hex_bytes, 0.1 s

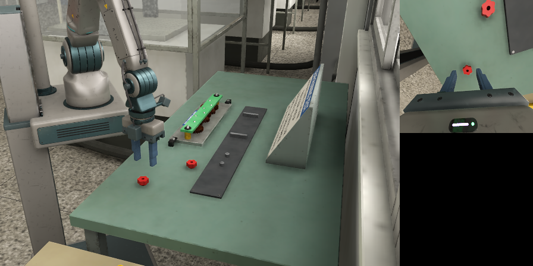R -154 557 999, 0 100 1, 83 1 -55, 46. Base. Camera 632, 0 43 90, 100 0 0

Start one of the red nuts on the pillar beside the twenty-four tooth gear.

7D680085E7F57FE78293E800800800
